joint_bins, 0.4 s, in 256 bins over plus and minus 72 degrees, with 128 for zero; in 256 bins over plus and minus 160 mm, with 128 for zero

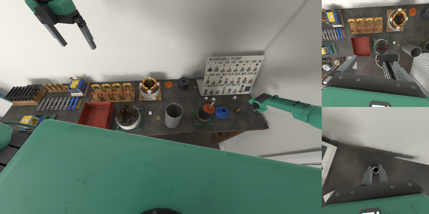R joints 72 52 -118 61 58 -41 -86, 654 -629 17, 29 -42 -86, -81 -58 1, 20. L joints -16 121 30 114 122 -88 36, 460 384 526, 0 0 -100, 0 -100 0, 110. Torso joints 754. Base. Camera 121 12 749, 49 9 -86, 18 -98 0

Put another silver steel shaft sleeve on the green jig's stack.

139 140 128 157 116 117 130 25 128 128 128 128 128 128 128 255 128 128 128 128
